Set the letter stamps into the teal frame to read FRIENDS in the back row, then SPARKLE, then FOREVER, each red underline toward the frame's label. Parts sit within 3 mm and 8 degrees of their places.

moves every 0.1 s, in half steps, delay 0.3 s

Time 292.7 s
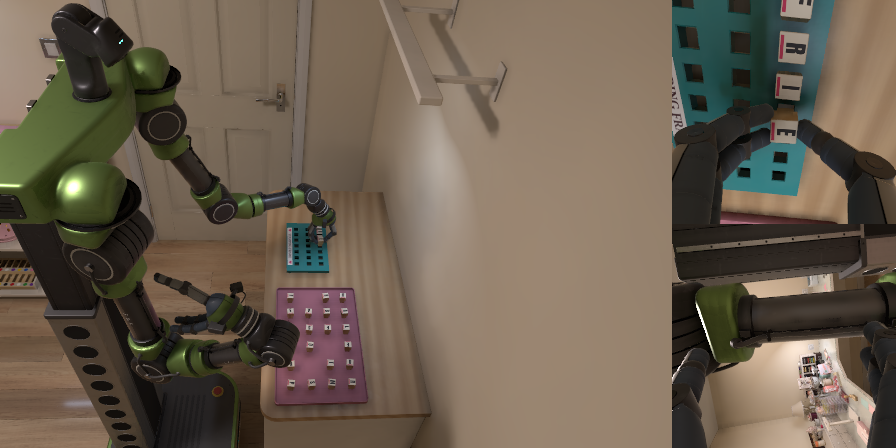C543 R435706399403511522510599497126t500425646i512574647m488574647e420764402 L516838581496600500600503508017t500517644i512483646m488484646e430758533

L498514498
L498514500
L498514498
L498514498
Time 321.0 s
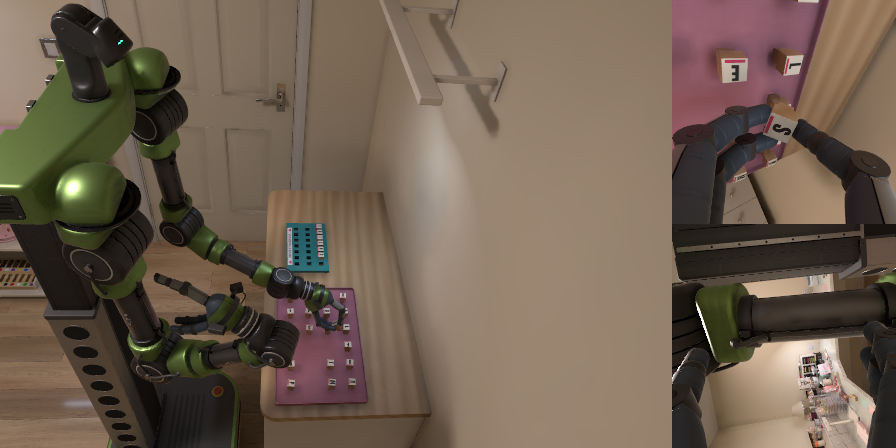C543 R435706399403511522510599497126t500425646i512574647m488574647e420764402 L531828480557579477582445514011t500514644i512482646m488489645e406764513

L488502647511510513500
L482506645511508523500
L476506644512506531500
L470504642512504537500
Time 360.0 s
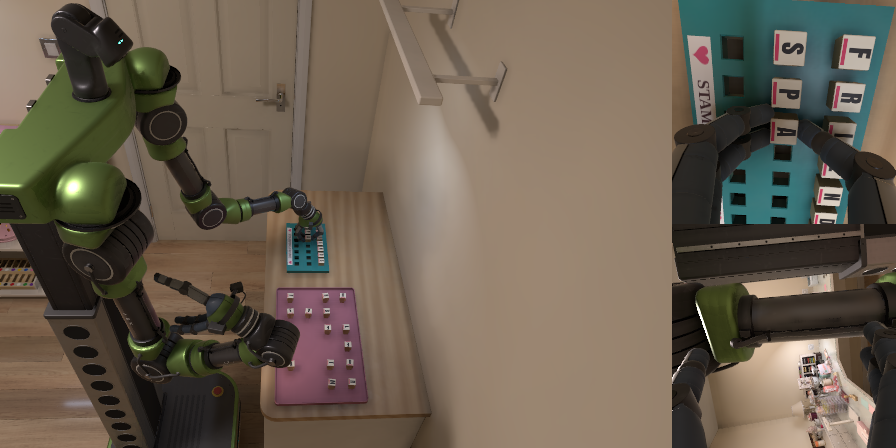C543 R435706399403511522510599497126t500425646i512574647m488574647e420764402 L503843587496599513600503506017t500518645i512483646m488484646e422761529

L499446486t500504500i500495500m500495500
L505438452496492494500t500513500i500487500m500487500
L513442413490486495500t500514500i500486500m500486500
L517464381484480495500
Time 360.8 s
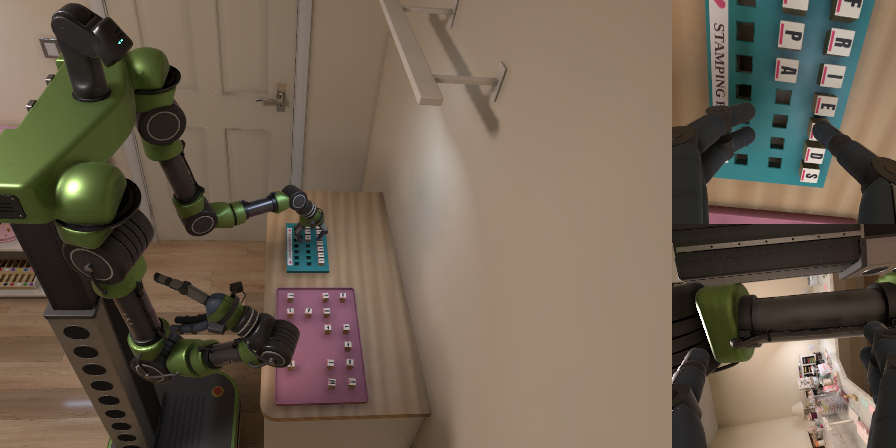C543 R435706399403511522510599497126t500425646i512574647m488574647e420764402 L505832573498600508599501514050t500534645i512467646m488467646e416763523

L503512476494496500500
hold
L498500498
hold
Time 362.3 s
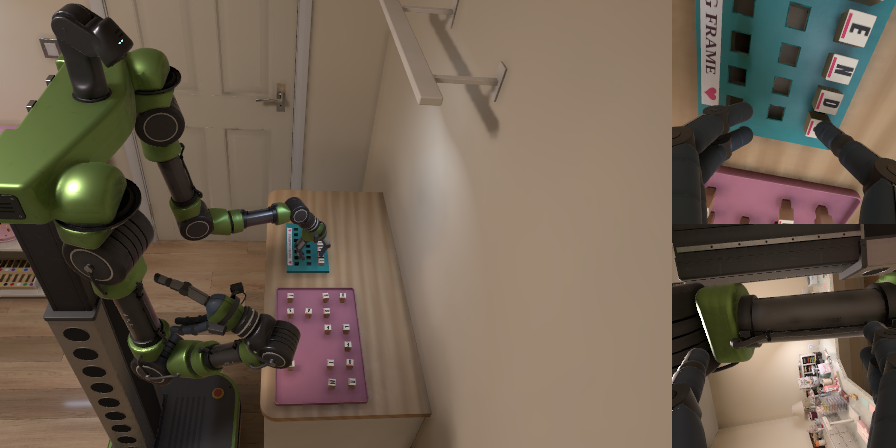C543 R436706398403511522511599497126t500425646i512574647m488574647e421764400 L508836557499600498598501522052t500535645i512466646m488466646e415763518

B514443499
B513447500
B511455500
B508466500
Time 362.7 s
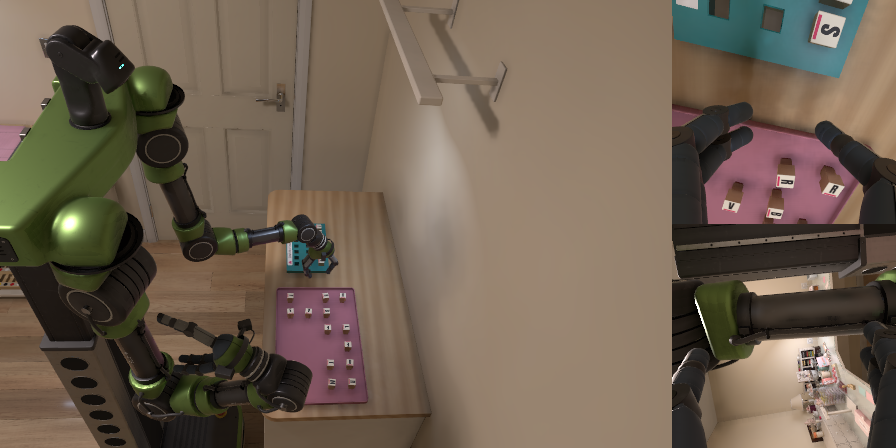C543 R444707373403511522510599498126t500425646i512574647m488574647e427764380 L516835534499600499598502522052t500535645i512466646m488466646e421763498

B505479500
hold
hold
hold
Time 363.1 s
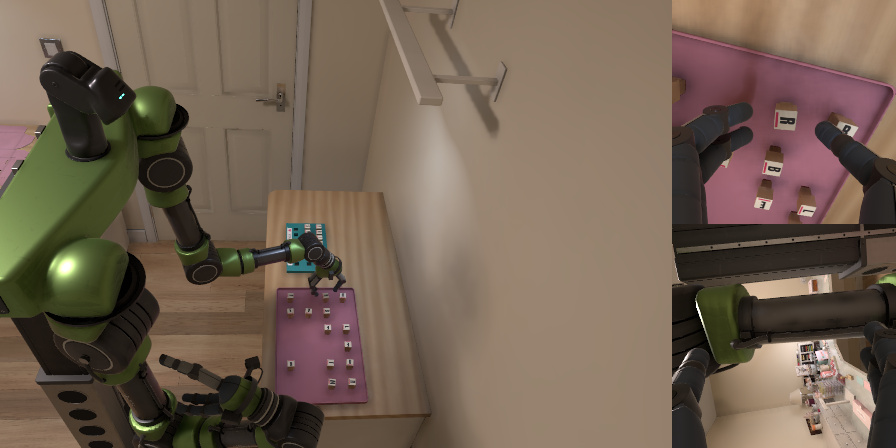C543 R450707355403511522510599498126t500425646i512574647m488574647e433764361 L522835516499600499598502522052t500535645i512466646m488466646e428763479

hold
hold
hold
hold
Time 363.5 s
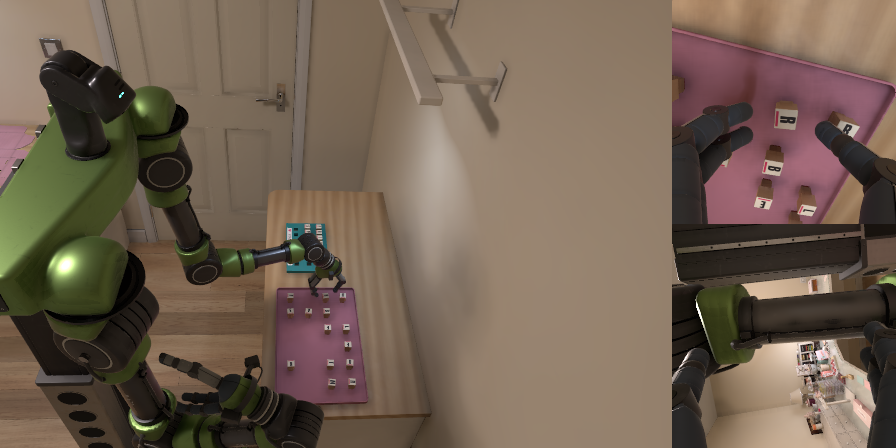C543 R449706357403511522511599497126t500425646i512574647m488574647e434764359 L522836517499600499598501522052t500535645i512466646m488466646e429763477

hold
hold
hold
hold
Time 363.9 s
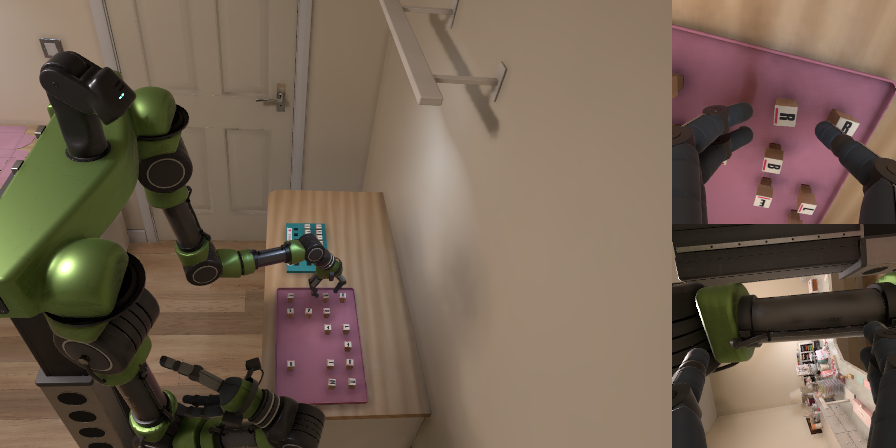C543 R450707355403511522510599497126t500425646i512574647m488574647e434764359 L522835516499600499598502522052t500535645i512466646m488466646e429763477

hold
hold
L500512498t500499500i500501500m500501500
L500528498t500490500i500510500m500510500
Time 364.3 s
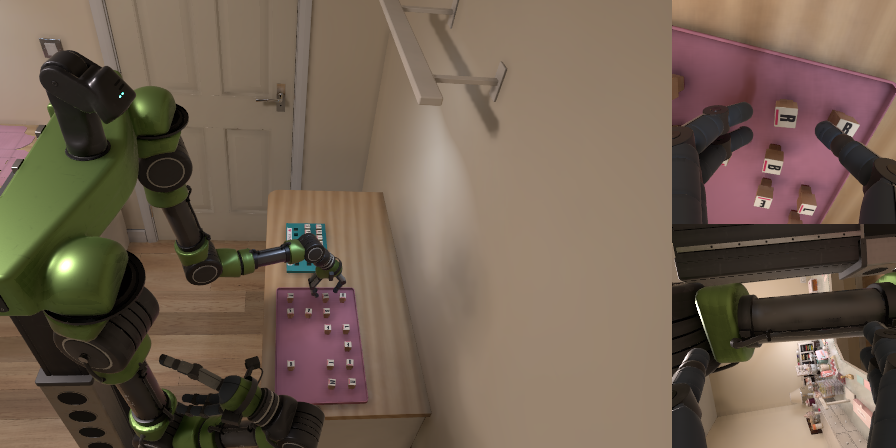C543 R449706356403511522510599497126t500425646i512574647m488574647e434764359 L522835516499600499598502522052t500535645i512466646m488466646e429763477

L500536498502500500500t500488500i500512500m500512500
L500534498t500489500i500512500m500512500
L500524498t500489500i500512500m500512500
L500514498t500497500i500501500m500501500
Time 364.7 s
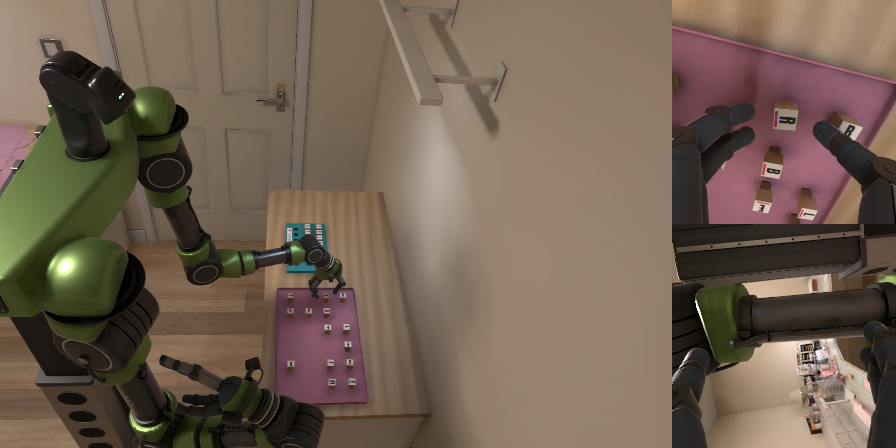C543 R450706355403511522510599497126t500425646i512574647m488574647e434764359 L522838516499600499598502522044t500531645i512470646m488470646e429763477

Lt500496499i500503499m500503499
L498502500t500498500i500503500m500503500
Lt500496500
Lt500497501i500504501m500504501
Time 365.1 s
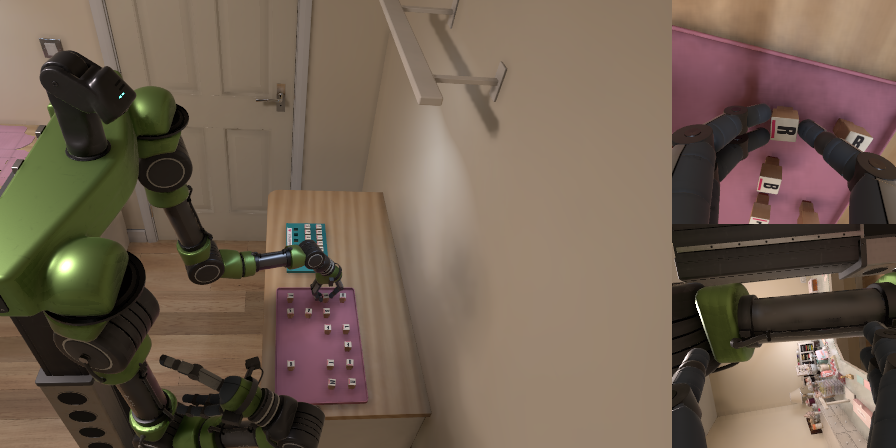C543 R450706356403511522510599497126t500425646i512574647m488574647e434764359 L522842516498600500598501522023t500521645i512480646m488480647e430763477

L498496500t500499500i500501500m500501500
L498488500t500495498i500504498m500504498
L498468500t500490496i500507497m500508497
L496446506t500488495i500509496m500510496
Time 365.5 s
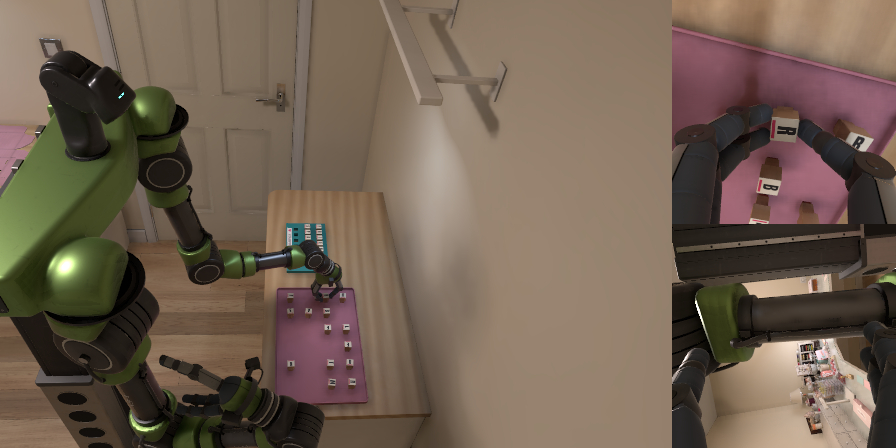C543 R450706355403511522510599497126t500425646i512574647m488574647e434764359 L522842516499600500598501522019t500519646i512482647m488482647e430763477

L490430535502502500500
L482428569502504500500t500489496i500510497m500510497
L474446602502506502500i500509497
L469468624502506506500
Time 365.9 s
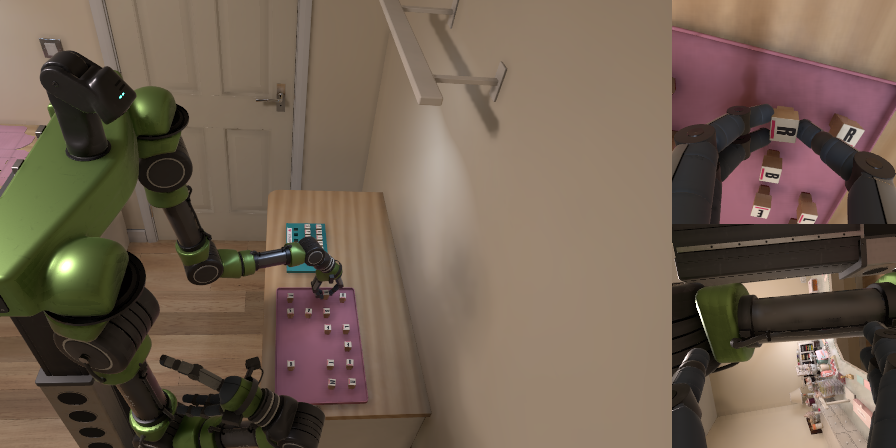C543 R450706356403511522510599497126t500425646i512574647m488574647e434764359 L522837516499600500598501522017t500517645i512483646m488483646e429763477

L466486634500508506500
L464494638500508506500
L460496639498508506500
L458496637500508504500
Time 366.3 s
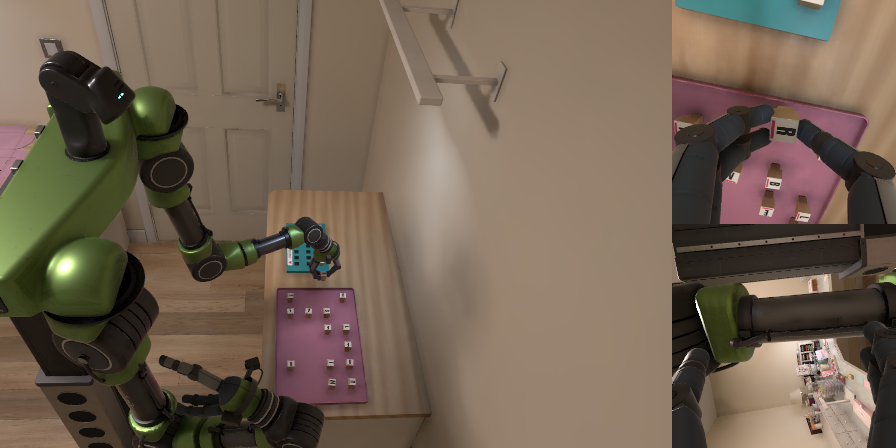C543 R449706355403511522510599497126t500425646i512574647m488574647e434764359 L518829532497600501598503519017t500517644i512483646m488483646e430763480

L456498637500510502500
L456500635500510498500
L456514633500510496500
L457528621498508496500
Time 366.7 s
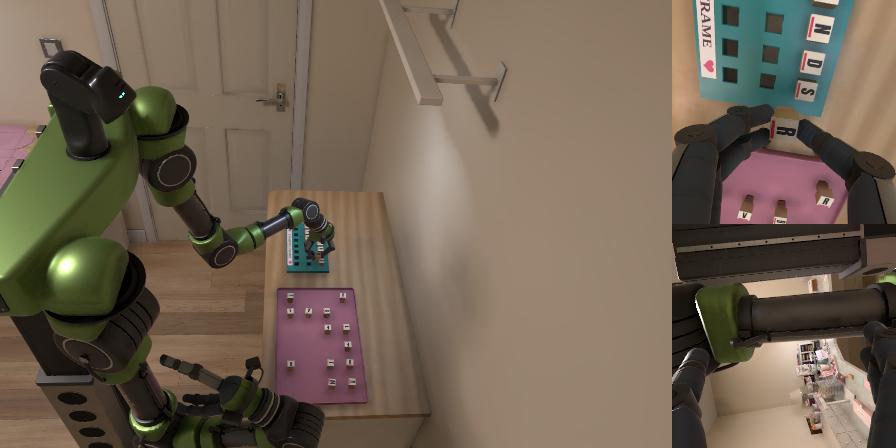C543 R450706356403511522510599497126t500425646i512574647m488574647e434764359 L512829554494600500599505514017t500517644i512483646m488483647e437760490

L467542588
L479546551
L489536521
hold
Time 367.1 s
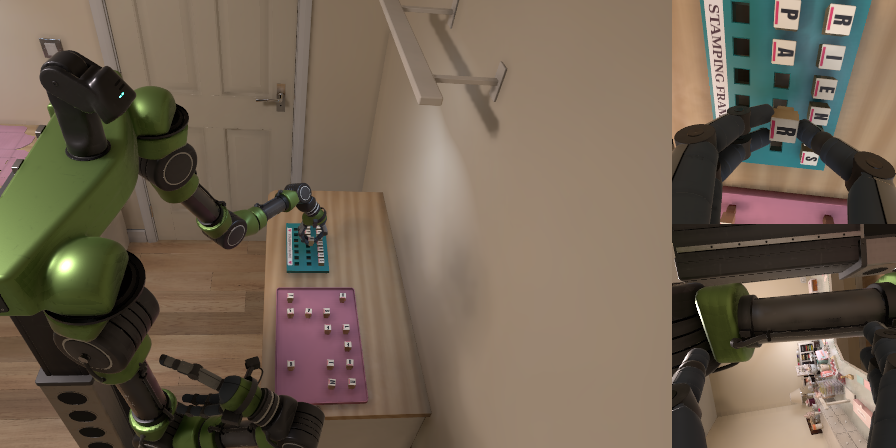C543 R449706356403511522510599497126t500425646i512574647m488574647e434764359 L506832575496600499600504509017t500517644i512483646m488483647e441755504

hold
hold
hold
hold
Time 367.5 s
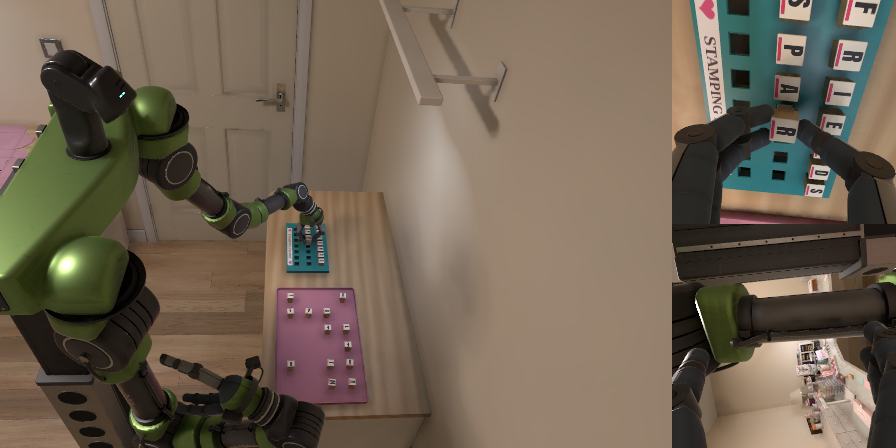C543 R450706356403511522510599497126t500425646i512574647m488574647e434764359 L504837580496600499600504508017t500517644i512483646m488483647e443751511

L498500496500498498500
L498504494502494498500
L498506494502494496500
L498510494
L498510496500498498500
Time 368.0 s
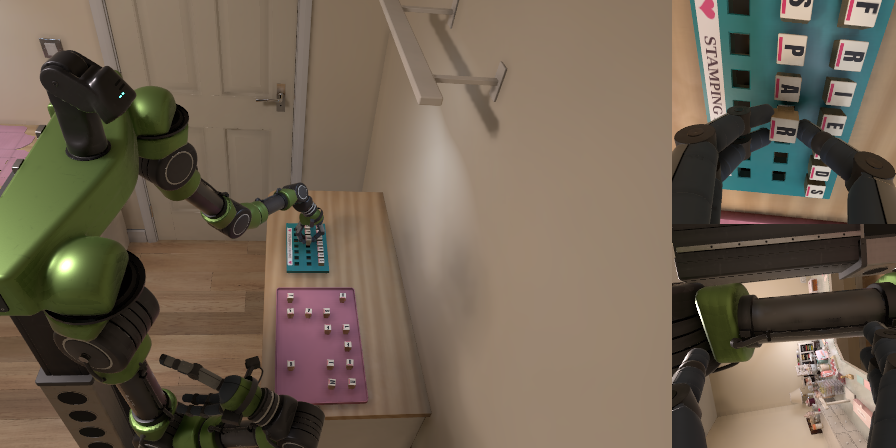C543 R450706356403511522510599497126t500425646i512574647m488574647e434764359 L504838580496600499600504509017t500517644i512483646m488483647e443751511

L498514498m500511496
L500512500
L500514498
L498512498
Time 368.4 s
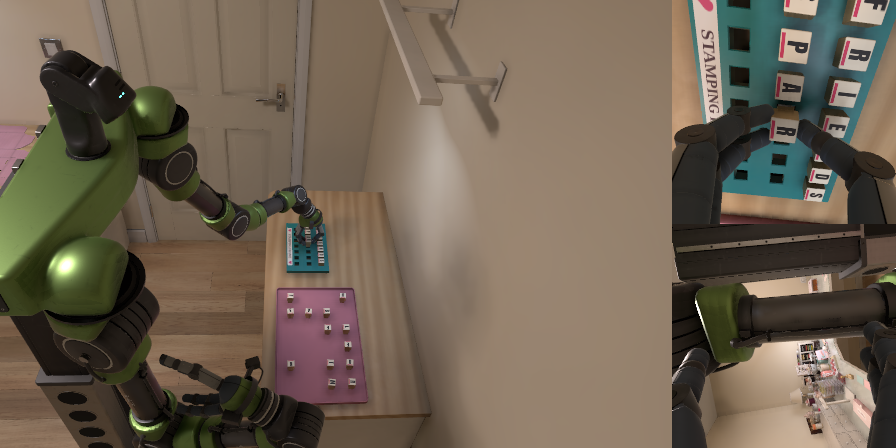C543 R450706356403511522510599497126t500425646i512574647m488574647e434764359 L504839579498600500599502511017t500517644i512483646m488483647e443752510

L498514498
L498510498
hold
hold
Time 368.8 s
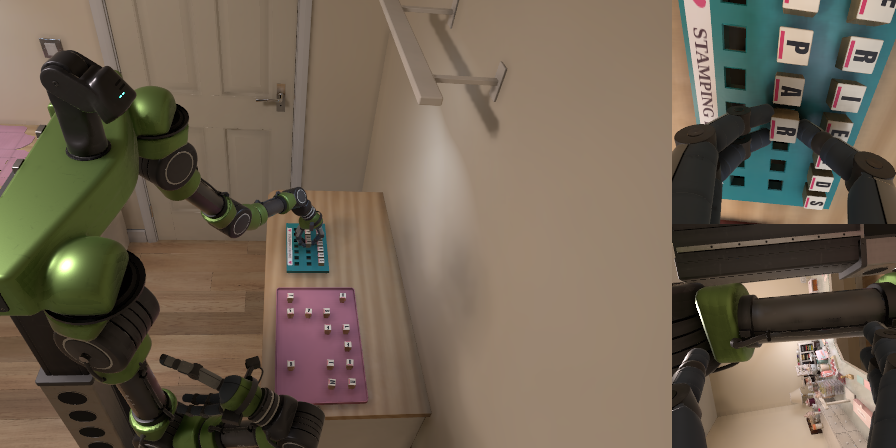C543 R450706356403511522510599497126t500425646i512574647m488574647e434764359 L504842579498600500599502511017t500517644i512483646m488483646e444751512

hold
Lm500510496
Lt500495499i500504499m500505499
L498496498t500501500i500499500m500499500
L498492498t500502500i500498500m500498500
L498486498t500503500i500497500m500497500
L498466496t500503500i500496500m500496500
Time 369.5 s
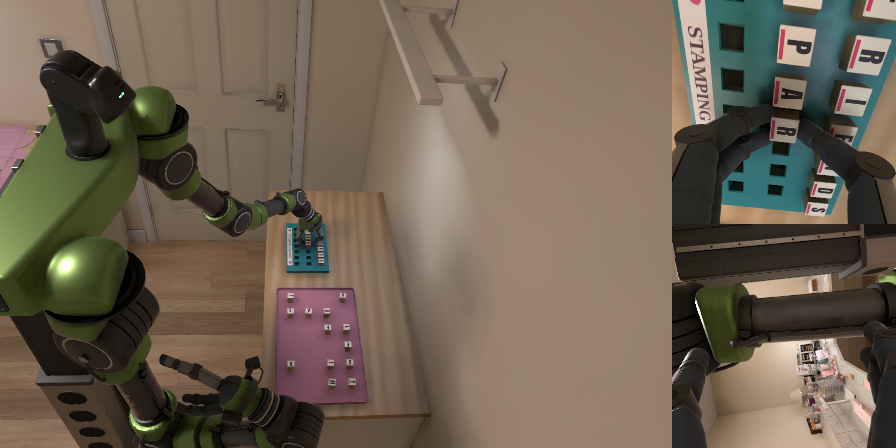C543 R450706356403511522510599497126t500425646i512574647m488574647e434764359 L504843579498600500599502511017t500517645i512483646m488483646e444750512

L499448486502502500500t500509500i500491500m500491500
L503438454502514500500t500514500i500486500m500485500
L509438417502526500500t500513500
L511456383500538500500i500491500
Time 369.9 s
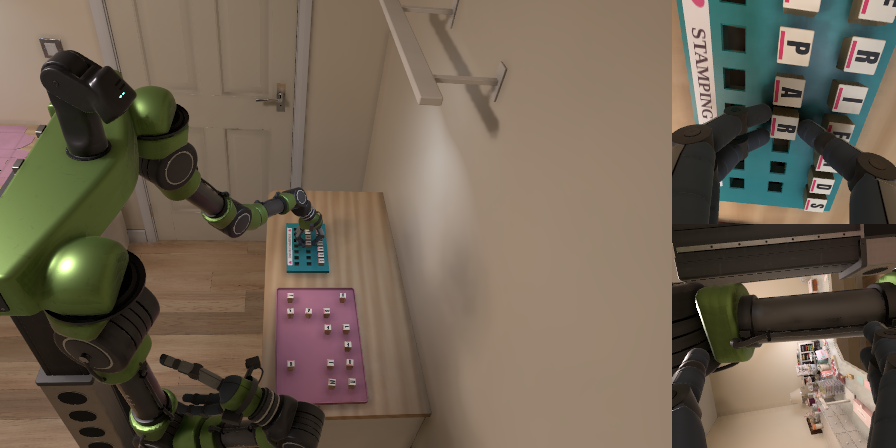C543 R450706356403511522510599497126t500425646i512574647m488574647e434764359 L504841579498600500599502511023t500521645i512480646m488480647e443751511

L512474363500546502500i500496500
L512490353498550502500
L509496349498550502500
L507498349496550502500
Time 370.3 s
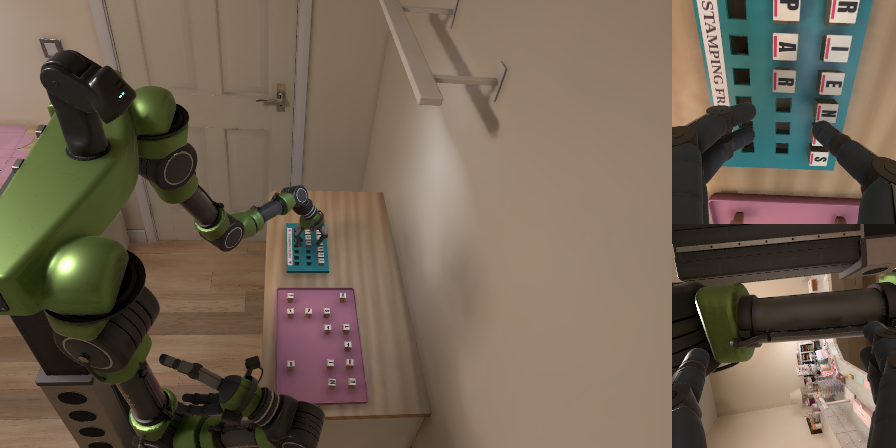C543 R449706356403511522510599497126t500425646i512574647m488574647e434764359 L505832569498600501600502500050t500534645i512467646m488467647e438757501

L503498350498550500500
L499498350498550500500
L497500350498550500500
L493500350498550500500
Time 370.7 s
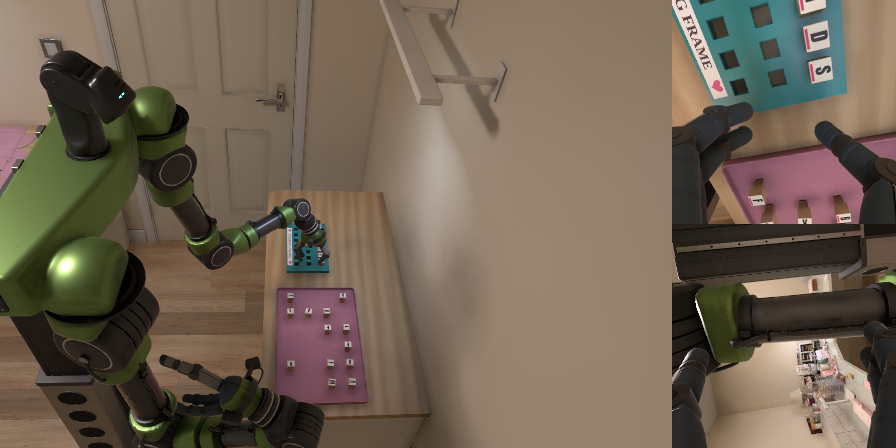C543 R450706356403511522510599497126t500425646i512574647m488574647e434764359 L507831545497600501596503473052t500535645i512466646m488465647e433761488

L491500350498550500500
L487498350498552500500
L485498351498552500500
L482498353498552500500
